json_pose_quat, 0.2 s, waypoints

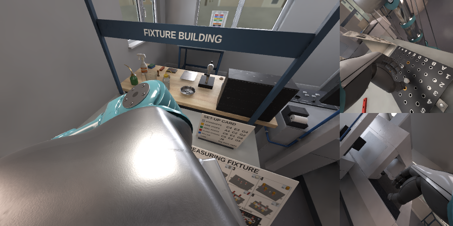R 499 -277 448, 56 0 -83, 83 0 56, 26, tips 15 26 125, 24 67 125, 6 67 126. L -89 441 105, -6 2 -100, -69 72 6, 33, tips 15 -23 124, 24 -70 125, 7 -71 125. Base. Head 80 46. Camera 31 79 732, 12 69 -71, 99 -17 0
{"right": {"position": [0.499, -0.277, 0.448], "rotation": [0.210, 0.676, 0.675, 0.208], "gripper": 0.026, "thumb": [0.015, 0.026, 0.125], "index": [0.024, 0.067, 0.125], "middle": [0.006, 0.067, 0.126]}, "left": {"position": [-0.089, 0.441, 0.105], "rotation": [0.021, 0.374, -0.927, -0.021], "gripper": 0.033, "thumb": [0.015, -0.023, 0.124], "index": [0.024, -0.070, 0.125], "middle": [0.007, -0.071, 0.125]}, "base": [0.000, 0.000, 0.000], "head": [1.398, 0.797]}

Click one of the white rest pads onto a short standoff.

{"right": {"position": [0.499, -0.276, 0.448], "rotation": [0.211, 0.676, 0.675, 0.207], "middle": [0.006, 0.067, 0.125]}, "left": {"position": [-0.090, 0.443, 0.085], "rotation": [0.004, 0.374, -0.927, 0.000], "gripper": 0.032, "thumb": [0.015, -0.024, 0.124], "middle": [0.007, -0.071, 0.126]}, "head": [1.395, 0.797]}
